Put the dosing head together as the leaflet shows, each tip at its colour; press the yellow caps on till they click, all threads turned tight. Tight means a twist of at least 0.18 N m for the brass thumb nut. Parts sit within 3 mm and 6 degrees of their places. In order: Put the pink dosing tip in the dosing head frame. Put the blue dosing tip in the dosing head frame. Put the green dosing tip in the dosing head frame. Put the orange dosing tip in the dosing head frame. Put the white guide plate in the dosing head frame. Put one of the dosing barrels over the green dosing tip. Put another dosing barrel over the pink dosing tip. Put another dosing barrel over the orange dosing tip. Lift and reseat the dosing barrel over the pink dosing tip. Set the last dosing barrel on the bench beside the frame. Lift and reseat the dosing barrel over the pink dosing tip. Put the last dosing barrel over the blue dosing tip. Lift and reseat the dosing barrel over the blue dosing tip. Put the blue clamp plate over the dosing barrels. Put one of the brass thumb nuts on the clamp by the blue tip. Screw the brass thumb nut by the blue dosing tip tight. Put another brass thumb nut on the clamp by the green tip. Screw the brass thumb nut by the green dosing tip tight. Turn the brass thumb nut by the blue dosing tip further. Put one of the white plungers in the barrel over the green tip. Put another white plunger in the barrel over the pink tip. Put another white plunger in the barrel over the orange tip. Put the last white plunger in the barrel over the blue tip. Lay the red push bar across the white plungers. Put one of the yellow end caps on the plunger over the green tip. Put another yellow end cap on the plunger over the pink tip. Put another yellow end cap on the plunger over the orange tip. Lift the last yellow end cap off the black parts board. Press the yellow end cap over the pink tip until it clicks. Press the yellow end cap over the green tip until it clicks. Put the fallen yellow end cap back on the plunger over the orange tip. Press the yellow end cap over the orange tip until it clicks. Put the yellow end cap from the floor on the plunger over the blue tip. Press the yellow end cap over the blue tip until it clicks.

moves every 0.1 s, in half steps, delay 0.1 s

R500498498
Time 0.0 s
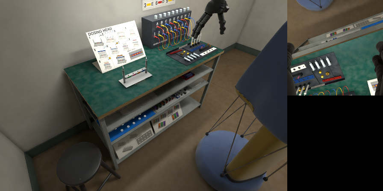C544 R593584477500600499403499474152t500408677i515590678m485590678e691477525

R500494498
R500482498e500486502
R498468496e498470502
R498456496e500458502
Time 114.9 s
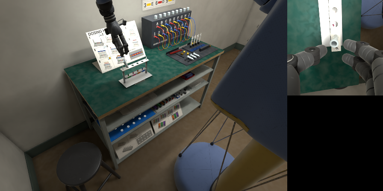C544 R464606462522597497553485416030t500473676i515525678m485525678e551490479

R515498515 B499508502
R515498517 B498509502
R517498519500502500500 B498510503
R521498521 B498511503
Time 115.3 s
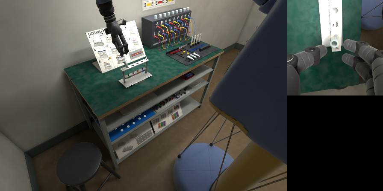C544 R463606462522597497553485417030t500473676i515525678m485525678e551489480

R523498523 B498512503
R523498523 B498513503
R523498527500502500500 B497514504
R523498527 B497515504
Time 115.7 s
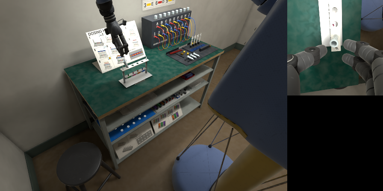C544 R464606463522597497553485417030t500473676i515525678m485525678e550488481

R525496527 B497515504
R526496529500502500500 B497515504
R528498530 B497515504
R528498532 B497516504
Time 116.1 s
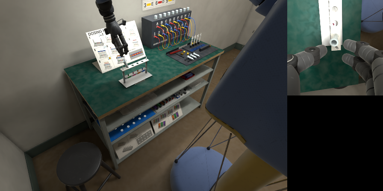C544 R463606462522598497553485417030t500473676i515525678m485525678e550487482

R526498531500502500500 B497517504
R526498529 B497517504
R524498529500502498500 B497516504
R526498529e515494515 B497515504
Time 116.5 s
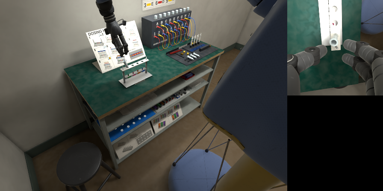C544 R463606462522598497553485417030t500473676i515525678m485525678e548486482

R526498531 B497515504
R526496529502502500500 B498515504
R525496525 B498515504
R521498527500502500500 B497514504
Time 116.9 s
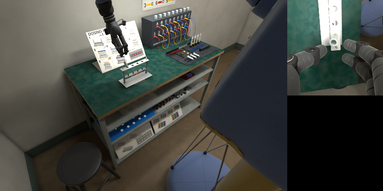C544 R463606462522597497553486417030t500473676i515525678m485525678e548484481

R519498523 B497513503
R521496521 B498512503
R519496519 B498511503
R517498519500502500500 B498510502
